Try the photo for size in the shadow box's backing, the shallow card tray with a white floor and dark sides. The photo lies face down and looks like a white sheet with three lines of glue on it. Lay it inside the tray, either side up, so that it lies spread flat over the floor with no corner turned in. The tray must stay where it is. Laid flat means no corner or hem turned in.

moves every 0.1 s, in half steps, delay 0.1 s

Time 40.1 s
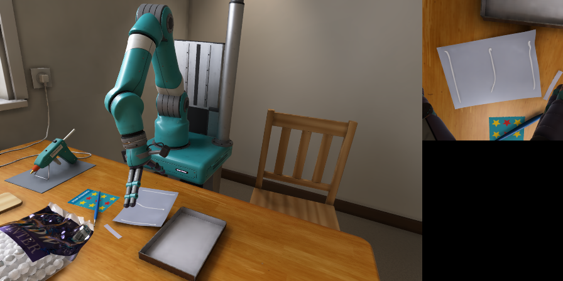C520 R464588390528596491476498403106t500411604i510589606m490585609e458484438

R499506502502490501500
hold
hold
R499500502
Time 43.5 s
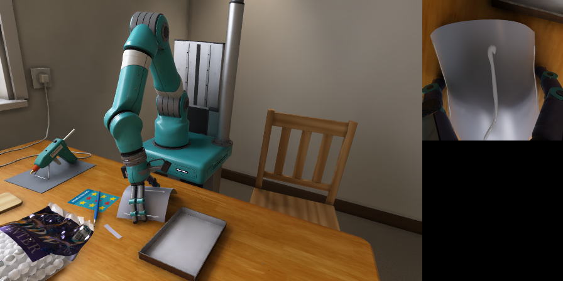C520 R465599391529596495486499401106t500433619i510557623m490568619e456490429

R498498496t500516506i500496503m500488506
R500496497t500512504i500500501m500492504
R498494499t500509502
R498492499t500504500i500502499m500498501
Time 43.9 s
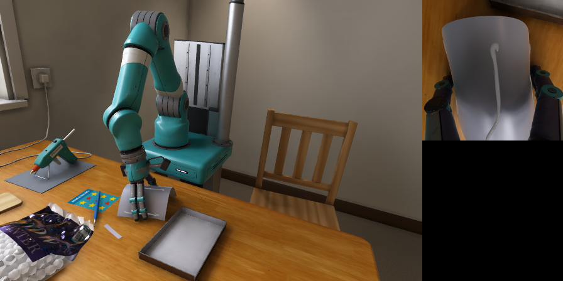C520 R464597390529596495486499401099t500443624i510555626m490559624e456490430

R498492499t500500499i500503498m500501500
Rt500497499
hold
Rt500499499
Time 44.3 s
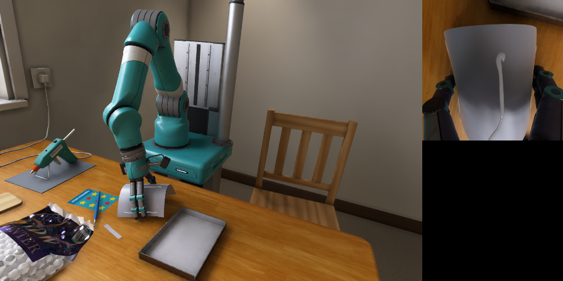C520 R464596390529596494486498401100t500444623i510557624m490560624e457489431

Ri500500499m500499499
Rt500503499i500497500m500500499
Rt500504500i500496500m500499499
Rt500504500i500495500m500497500
Rt500504500i500495500m500496500
Ri500495500m500495500
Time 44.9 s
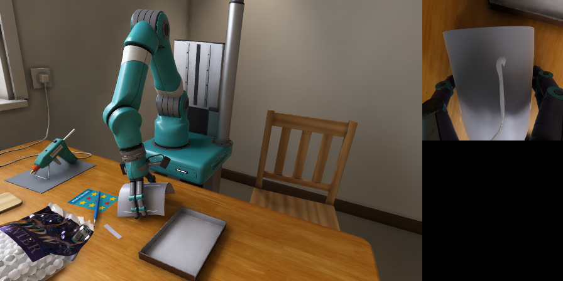C520 R464596390529596494486498401092t500448623i510552624m490556624e457489432

Rm500495500
Rm500495500
Rm500496500
hold
hold
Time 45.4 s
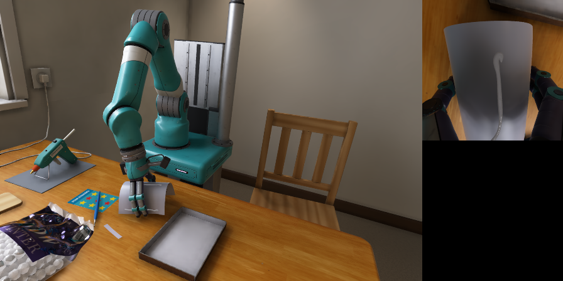C520 R464596390529596494486498401086t500450623i510549624m490550624e457489432

hold
R501488498
R502472497
R506456495
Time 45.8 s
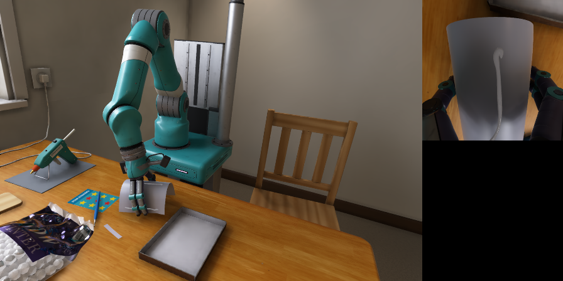C520 R464595390528596494486498401085t500450623i510549624m490549623e457488432

R512448487
R526440472501504498500
R540440460500508497500
R552450447500514497500
